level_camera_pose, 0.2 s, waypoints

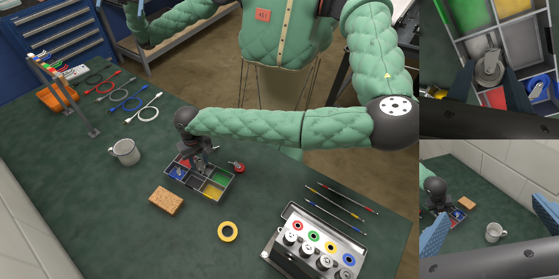R -313 278 789, -1 35 -93, -92 -37 -13, 110. L -102 711 484, 6 99 -12, -90 0 -43, 39. Camera 760, -7 76 64, 100 9 0
R422570447499535407408463487110 L475678371506599488410500457039

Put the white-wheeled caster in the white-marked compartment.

R422569447499535406408463487110 L475678371506599488410500457029
